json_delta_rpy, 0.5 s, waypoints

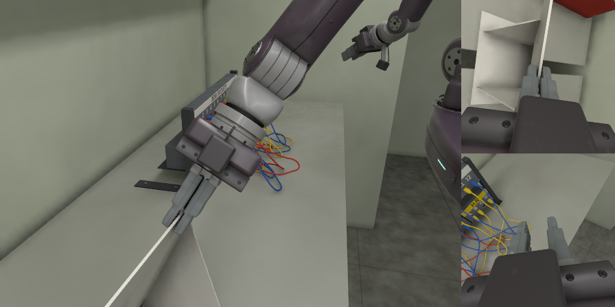R 318 -524 354, 55 -65 -52, -76 -65 0, 27. L 522 399 297, 43 48 -77, 88 -4 47, 7. Base. Camera 349 751 563, 26 -87 -41, -96 -28 -1

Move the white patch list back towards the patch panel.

{"right": {"position": {"x": -0.2, "y": -0.1, "z": 0.1}, "rotation": {"roll": 0.1, "pitch": 0.0, "yaw": 0.0}}, "left": {"position": {"x": 0.9, "y": -0.5, "z": 79.9}, "rotation": {"roll": -0.5, "pitch": -6.5, "yaw": 0.3}, "grip": 0.00}}
